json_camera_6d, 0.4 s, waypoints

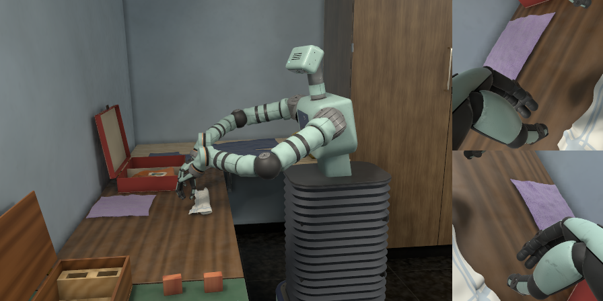R -168 146 1821, 5 97 23, -89 15 -44, 18, tips 13 24 104, 18 54 105, 3 54 105. L -157 186 1649, 3 97 23, 94 5 -34, 18, tips 13 -24 104, 17 -54 105, 4 -54 105. Base. Camera 625, -3 -97 -23
{"right": {"position": [-0.168, 0.146, 1.821], "rotation": [0.461, 0.181, -0.869, -0.886, 0.146, -0.440], "gripper": 0.018, "thumb": [0.013, 0.024, 0.104], "index": [0.018, 0.054, 0.105], "middle": [0.003, 0.054, 0.105]}, "left": {"position": [-0.157, 0.186, 1.649], "rotation": [0.346, -0.224, 0.911, 0.938, 0.049, -0.344], "gripper": 0.018, "thumb": [0.013, -0.024, 0.104], "index": [0.017, -0.054, 0.105], "middle": [0.004, -0.054, 0.105]}, "base": [0.000, 0.000, 0.000]}

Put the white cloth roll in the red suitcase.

{"right": {"position": [-0.163, 0.144, 1.814], "rotation": [0.432, 0.184, -0.883, -0.901, 0.140, -0.411], "gripper": 0.059, "thumb": [0.013, 0.001, 0.104], "index": [0.018, 0.077, 0.105], "middle": [0.003, 0.078, 0.105]}, "left": {"position": [-0.154, 0.183, 1.640], "rotation": [0.342, -0.224, 0.913, 0.939, 0.048, -0.340], "gripper": 0.033, "thumb": [0.013, -0.017, 0.104], "index": [0.017, -0.062, 0.105], "middle": [0.004, -0.062, 0.105]}, "base": [0.000, 0.000, 0.000]}
